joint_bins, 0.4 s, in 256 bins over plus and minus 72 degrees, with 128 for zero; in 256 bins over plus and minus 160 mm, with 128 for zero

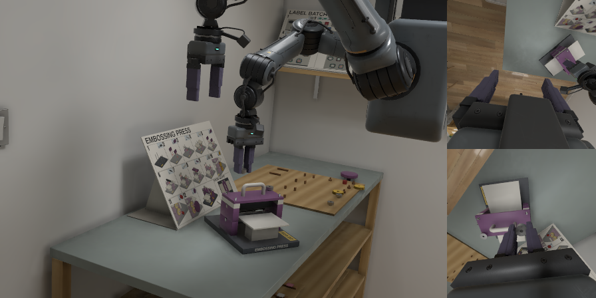R joints 102 -5 -111 89 -68 12 -145, 423 78 1068, 0 0 -100, 53 85 0, 22. L joints -23 139 33 114 -69 40 146, 432 315 1300, 0 0 -100, 0 -100 0, 94. Torso joints 629. Base. Camera -181 1391 1459, 44 -87 -23, -88 -47 8

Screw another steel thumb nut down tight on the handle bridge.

119 120 119 115 135 125 117 0 128 128 128 128 128 128 128 255 128 128 128 128
